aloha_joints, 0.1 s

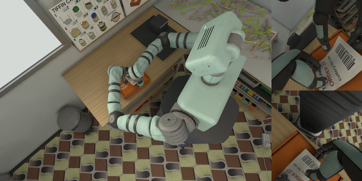R joints 72 15 -66 98 106 -125 -25, 400 33 878, 60 -23 -76, -72 26 -65, 36, tips 12 16 104, 18 63 105, 3 65 105. L joints 61 32 -55 85 107 -76 -23, 475 8 842, 0 1 -100, 11 99 1, 26, tips 13 -20 104, 18 -59 105, 4 -59 105. Torso joints 243. Base. Camera 119 337 1764, 26 -25 -93, -84 -54 -9
[1.060, 0.557, -0.964, 1.479, 1.865, -1.327, -0.405, 0.33, 0.013, -0.020, 0.104, 0.018, -0.059, 0.105, 0.004, -0.059, 0.105, 1.249, 0.266, -1.145, 1.711, 1.857, -2.186, -0.445, 0.44, 0.012, 0.016, 0.104, 0.018, 0.063, 0.105, 0.003, 0.065, 0.105, 0.243, 0.000, 0.000, 0.000]

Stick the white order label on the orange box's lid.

[1.060, 0.552, -0.968, 1.467, 1.861, -1.328, -0.408, 0.36, 0.012, -0.020, 0.104, 0.017, -0.062, 0.105, 0.003, -0.062, 0.107, 1.262, 0.259, -1.149, 1.741, 1.888, -2.208, -0.391, 0.43, 0.012, 0.016, 0.104, 0.017, 0.062, 0.105, 0.003, 0.063, 0.105, 0.243, 0.000, 0.000, 0.000]
